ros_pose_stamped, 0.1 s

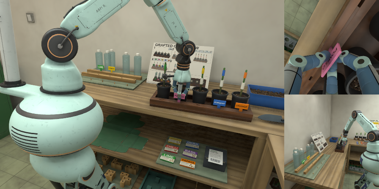R 347 -396 73, 4 2 -100, 100 7 5, 0, tips 0 -11 146, 6 4 145, -5 4 145. Base. Camera -596 -547 474, 86 33 -39, 36 -93 2
pose: {position: {x: 0.3469, y: -0.3955, z: 0.0735}, orientation: {x: 0.680, y: 0.733, z: 0.021, w: 0.011}}
gripper: {position: 0.0000}
thumb: {thumb_x: 0.0000, thumb_y: -0.0106, thumb_z: 0.1459}
index: {index_x: 0.0059, index_y: 0.0040, index_z: 0.1449}
middle: {middle_x: -0.0047, middle_y: 0.0037, middle_z: 0.1454}
base: {forward: 0.0000, left: 0.0000, turn_left: 0.000}

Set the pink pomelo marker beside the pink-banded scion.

pose: {position: {x: 0.3469, y: -0.3955, z: 0.0685}, orientation: {x: 0.680, y: 0.733, z: 0.021, w: 0.011}}
gripper: {position: 0.0121}
thumb: {thumb_x: 0.0000, thumb_y: 0.0073, thumb_z: 0.1356}
index: {index_x: -0.0148, index_y: -0.0081, index_z: 0.1292}
middle: {middle_x: 0.0162, middle_y: -0.0098, middle_z: 0.1286}
